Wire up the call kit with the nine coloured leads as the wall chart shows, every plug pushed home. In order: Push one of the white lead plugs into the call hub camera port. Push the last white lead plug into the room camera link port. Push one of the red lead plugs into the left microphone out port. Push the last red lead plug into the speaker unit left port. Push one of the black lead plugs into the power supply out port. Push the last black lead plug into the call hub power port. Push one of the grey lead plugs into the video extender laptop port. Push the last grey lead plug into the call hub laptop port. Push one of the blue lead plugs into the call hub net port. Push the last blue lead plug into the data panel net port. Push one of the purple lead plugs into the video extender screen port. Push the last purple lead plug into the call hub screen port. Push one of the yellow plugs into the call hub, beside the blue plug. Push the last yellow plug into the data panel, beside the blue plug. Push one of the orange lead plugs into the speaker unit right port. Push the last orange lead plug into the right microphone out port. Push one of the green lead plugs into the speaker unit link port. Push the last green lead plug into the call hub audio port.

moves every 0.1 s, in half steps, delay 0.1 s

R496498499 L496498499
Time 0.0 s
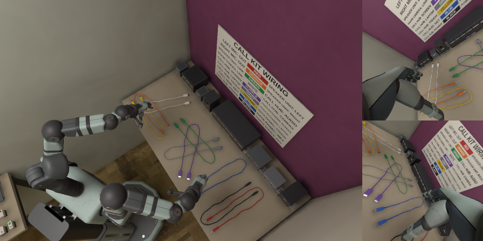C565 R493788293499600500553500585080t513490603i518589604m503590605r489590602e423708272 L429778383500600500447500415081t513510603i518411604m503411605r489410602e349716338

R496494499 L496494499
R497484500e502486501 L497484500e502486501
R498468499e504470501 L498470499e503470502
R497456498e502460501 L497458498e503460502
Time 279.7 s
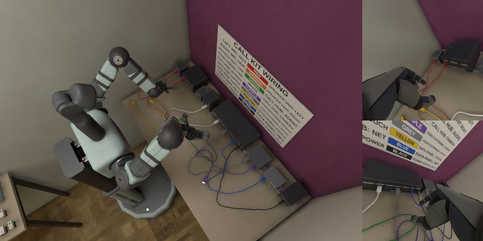C565 R502804360505598521598499483017t512519604i513560605m506537563r492534556e472700322 L451804438520598505525500403020t513483604i513438605m506463562r491466555e411707420

L499498497
hold
hold
hold
B500498500
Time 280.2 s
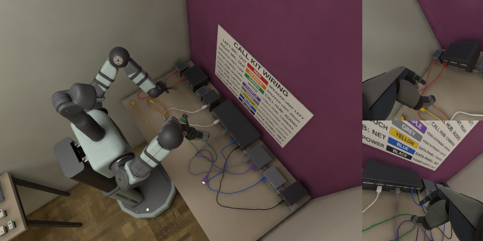C565 R502804360505598521598499483017t512519604i513560605m506537563r492534556e472701322 L451804438520598505525500403020t513483604i513438605m506463562r491466555e411707420

B501492500
B502484499
B502475499
B503466499
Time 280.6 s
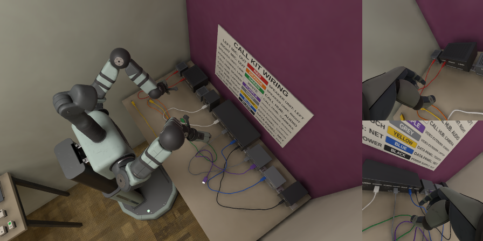C565 R504804357505598521598498482017t512519604i513560605m506537563r492534556e474701319 L453804435521598505524499403020t513483604i513438605m506463562r491466555e413707417

B504459499
B505452498
B505447498
B505443498
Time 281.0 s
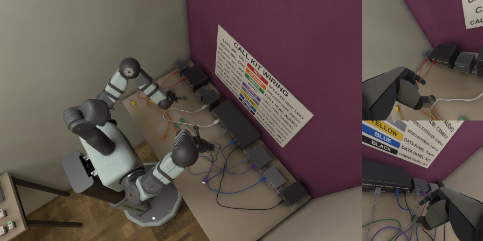C565 R517804341505598521598499482017t512519604i513560605m506537563r492534556e485701305 L467804419520598505524500403020t513483604i513438605m506463562r491466555e425707404

B505440498
B506437498
B506437498
B506437498
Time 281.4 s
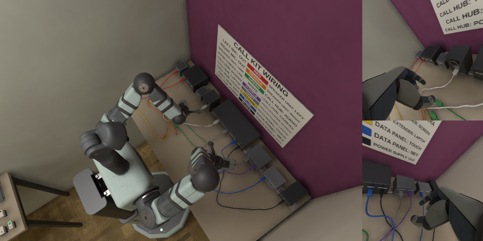C565 R534804320505598521598499481017t512519604i513560605m506537563r492534556e501701285 L484804398520598505523500403020t513483604i513438605m506463562r491466555e442707383

B506438498
B506441498
B505446498
B504451498
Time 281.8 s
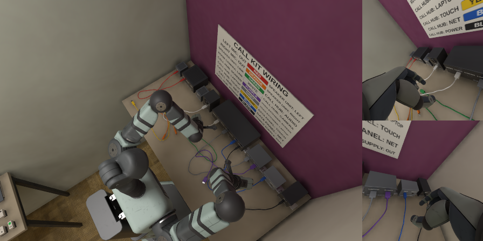C565 R552804298505598521598499481017t512519604i513560605m506537563r492534556e519701263 L502804377520598505523500403020t513483604i513438605m506463562r491466555e460707362

B504456498
B504463499
B503471499
L495500504 B502479499
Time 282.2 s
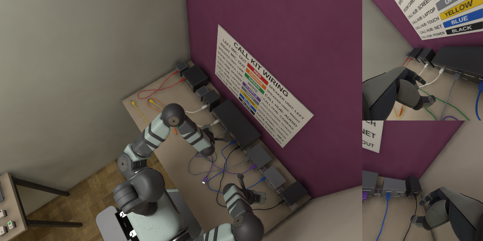C565 R563804283505598522598499480017t512519604i513560605m506537563r492534556e531700247 L514804362520598505522500403020t513483604i513438605m506463562r491466555e472707347

B501487499
hold
hold
hold
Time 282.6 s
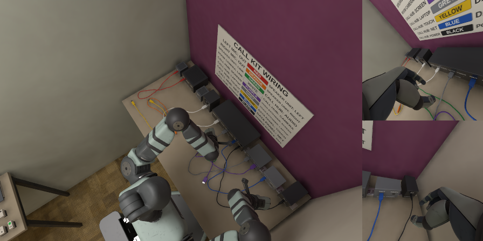C565 R566804279505598521598499480017t512519604i513560605m506537563r492534556e534700242 L517804358520598505522500402020t513483604i513438605m506463562r491466555e476707342

hold
hold
L498502492497508498500
L496508488492518497500
